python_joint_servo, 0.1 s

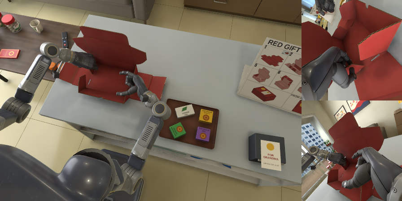R joints 49 11 -35 93 85 -73 -6, 472 -100 143, -7 95 -31, 97 13 20, 55, tips 15 -1 124, 15 95 125, 6 43 74, -10 40 66, -22 39 60. L joints 27 40 -41 73 58 -76 -82, 573 111 39, 35 0 -94, -2 100 -1, 0, tips 17 -36 105, 20 -51 105, 6 -45 62, -10 -43 56, -22 -42 51. Torso joints 588. Base. Camera 99 -379 952, 37 14 -92, 26 -96 -4
right.servo_j([0.861, 0.190, -0.607, 1.617, 1.481, -1.282, -0.100])
right.gripper.move(0.055)
right.move_thumb(0.015, -0.001, 0.124)
right.move_index(0.015, 0.095, 0.125)
right.move_middle(0.006, 0.043, 0.074)
right.move_ring(-0.010, 0.040, 0.066)
right.move_little(-0.022, 0.039, 0.060)
left.servo_j([0.464, 0.695, -0.722, 1.273, 1.009, -1.324, -1.429])
left.gripper.move(0.000)
left.move_thumb(0.017, -0.036, 0.105)
left.move_index(0.020, -0.051, 0.105)
left.move_middle(0.006, -0.045, 0.062)
left.move_ring(-0.010, -0.043, 0.056)
left.move_little(-0.022, -0.042, 0.051)
torso.move(0.588)
base.move(0.000, 0.000, 0.000)

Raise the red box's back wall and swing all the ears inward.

right.servo_j([0.895, 0.085, -0.570, 1.575, 1.542, -1.268, -0.170])
right.gripper.move(0.056)
right.move_thumb(0.016, -0.002, 0.125)
right.move_index(0.015, 0.095, 0.126)
right.move_middle(0.006, 0.044, 0.073)
right.move_ring(-0.010, 0.041, 0.065)
right.move_little(-0.021, 0.039, 0.060)
left.servo_j([0.456, 0.694, -0.723, 1.235, 1.012, -1.309, -1.451])
left.move_thumb(0.019, -0.051, 0.097)
left.move_index(0.022, -0.037, 0.097)
left.move_middle(0.006, -0.045, 0.063)
left.move_little(-0.021, -0.041, 0.051)
